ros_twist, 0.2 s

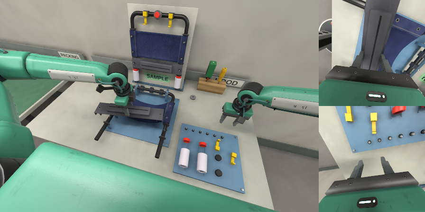R 544 -240 909, -1 -2 -100, 2 100 -2, 54. L 449 266 970, 1 1 -100, 99 14 1, 49. Base. Head 15 51. Camera 129 20 1452, 61 16 -78, 26 -97 0

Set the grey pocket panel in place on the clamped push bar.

right_twist: {linear: {x: 0.000, y: -0.002, z: -0.001}, angular: {x: 0.00, y: 0.00, z: 0.00}}
right_gripper: {position: 0.054}
left_twist: {linear: {x: -0.073, y: -0.121, z: -0.042}, angular: {x: -0.01, y: 0.00, z: -0.49}}
left_gripper: {position: 0.039}
cmd_vel: {linear: {x: 0.000, y: 0.000}, angular: {z: 0.00}}
head: {pan: 0.00, tilt: 0.00}
